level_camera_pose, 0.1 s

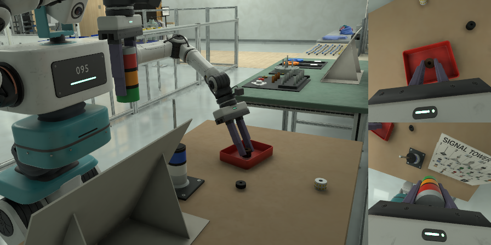R -144 176 785, 0 100 0, -30 0 -95, 54. L 198 477 1058, 32 87 -38, -77 0 -64, 30. Base. Camera 1265, -1 33 95, 100 4 0
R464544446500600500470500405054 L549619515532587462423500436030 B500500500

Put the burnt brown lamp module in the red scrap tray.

R464544446500600500470500405044 L550620515532587462423500436048
